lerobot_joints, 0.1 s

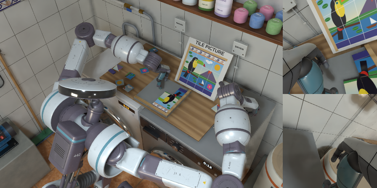R joints 148 77 -99 113 63 -90 74, 704 -502 150, 1 -1 -100, 76 -65 1, 37, tips 23 18 142, 23 97 143, 9 54 93. L joints 145 34 -102 117 75 -86 101, 685 25 80, -14 -5 -99, -95 -29 15, 42, tips 22 -15 149, 21 -101 150, 8 -55 93. Torso joints 289. Base. Camera -248 -791 1314, 46 51 -73, 68 -73 -8
{"right_j1.pos": 147.9, "right_j2.pos": 77.3, "right_j3.pos": -99.2, "right_j4.pos": 113.3, "right_j5.pos": 62.8, "right_j6.pos": -89.6, "right_j7.pos": 73.6, "right_grip.pos": 31, "right_thumb_x.pos": 22.8, "right_thumb_y.pos": 18.2, "right_thumb_z.pos": 142.5, "right_index_x.pos": 22.8, "right_index_y.pos": 97.3, "right_index_z.pos": 143.4, "right_middle_x.pos": 8.6, "right_middle_y.pos": 54.1, "right_middle_z.pos": 92.9, "left_j1.pos": 144.7, "left_j2.pos": 33.8, "left_j3.pos": -102.3, "left_j4.pos": 117.2, "left_j5.pos": 74.9, "left_j6.pos": -86.1, "left_j7.pos": 101.0, "left_grip.pos": 35, "left_thumb_x.pos": 21.5, "left_thumb_y.pos": -15.4, "left_thumb_z.pos": 148.5, "left_index_x.pos": 21.3, "left_index_y.pos": -100.5, "left_index_z.pos": 149.9, "left_middle_x.pos": 8.5, "left_middle_y.pos": -54.5, "left_middle_z.pos": 92.9, "t1.pos": 288.7, "forward.pos": 0.0, "left.pos": 0.0, "turn_left.pos": 0.0}

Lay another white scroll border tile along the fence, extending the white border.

{"right_j1.pos": 147.8, "right_j2.pos": 77.3, "right_j3.pos": -99.3, "right_j4.pos": 113.2, "right_j5.pos": 62.8, "right_j6.pos": -89.5, "right_j7.pos": 73.6, "right_grip.pos": 31, "right_thumb_x.pos": 23.1, "right_thumb_y.pos": 17.9, "right_thumb_z.pos": 142.5, "right_index_x.pos": 22.8, "right_index_y.pos": 97.2, "right_index_z.pos": 143.5, "right_middle_x.pos": 8.7, "right_middle_y.pos": 54.2, "right_middle_z.pos": 92.1, "left_j1.pos": 145.7, "left_j2.pos": 34.7, "left_j3.pos": -104.0, "left_j4.pos": 113.7, "left_j5.pos": 75.2, "left_j6.pos": -92.3, "left_j7.pos": 111.2, "left_grip.pos": 35, "left_thumb_x.pos": 21.8, "left_thumb_y.pos": -15.9, "left_thumb_z.pos": 148.4, "left_index_x.pos": 21.3, "left_index_y.pos": -101.0, "left_index_z.pos": 149.6, "left_middle_x.pos": 8.5, "left_middle_y.pos": -54.7, "left_middle_z.pos": 92.5, "t1.pos": 288.7, "forward.pos": 0.0, "left.pos": -0.1, "turn_left.pos": 0.0}
